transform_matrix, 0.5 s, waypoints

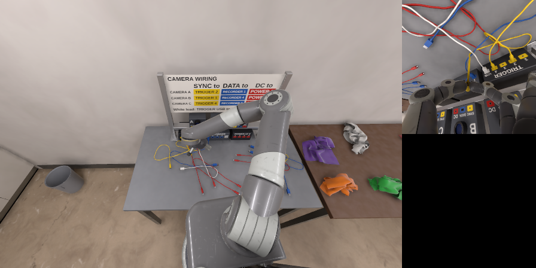R 584 55 153, 41 -28 -87, 69 72 10, 4, tips 0 -16 159, 30 124 158, 0 11 161, -30 126 156. Base. Camera 15 146 987, 61 -9 -79, -14 -99 0
matrix: -0.594 0.692 0.410 0.584 0.640 0.715 -0.281 0.055 -0.488 0.095 -0.868 0.153; gripper: 0.004; thumb: 0.000 -0.016 0.159; index: 0.030 0.124 0.158; middle: 0.000 0.011 0.161; ring: -0.030 0.126 0.156
base: 0.000 0.000 0.000

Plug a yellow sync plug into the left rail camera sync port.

matrix: -0.846 0.215 0.488 0.618 0.230 0.973 -0.029 0.108 -0.481 0.088 -0.872 0.180; gripper: 0.000; thumb: 0.000 0.003 0.146; middle: 0.000 -0.019 0.139
